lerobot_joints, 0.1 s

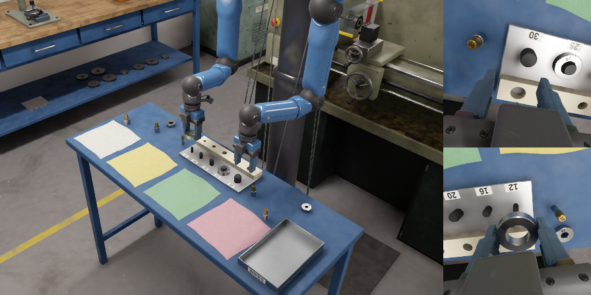R joints -15 -5 112 0 -106 15, 421 -131 102, 0 0 -100, 0 -100 0, 54. L joints -12 -6 111 0 -103 12, 422 147 92, 1 0 -100, 0 -100 0, 60. Torso joints 816. Base. Camera 1488 921 1141, -62 -52 -59, -66 75 3
{"right_j1.pos": -15.2, "right_j2.pos": -4.9, "right_j3.pos": 112.1, "right_j4.pos": -0.3, "right_j5.pos": -105.6, "right_j6.pos": 14.9, "right_grip.pos": 57, "left_j1.pos": -12.5, "left_j2.pos": -5.8, "left_j3.pos": 111.1, "left_j4.pos": -0.2, "left_j5.pos": -103.4, "left_j6.pos": 12.4, "left_grip.pos": 64, "t1.pos": 815.7, "forward.pos": 0.0, "left.pos": 0.0, "turn_left.pos": 0.0}

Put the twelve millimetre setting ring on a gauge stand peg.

{"right_j1.pos": -17.5, "right_j2.pos": -4.0, "right_j3.pos": 111.2, "right_j4.pos": -0.4, "right_j5.pos": -105.6, "right_j6.pos": 17.2, "right_grip.pos": 47, "left_j1.pos": -4.4, "left_j2.pos": -7.9, "left_j3.pos": 112.8, "left_j4.pos": -0.2, "left_j5.pos": -103.0, "left_j6.pos": 4.3, "left_grip.pos": 64, "t1.pos": 815.7, "forward.pos": 0.1, "left.pos": 0.0, "turn_left.pos": 0.0}
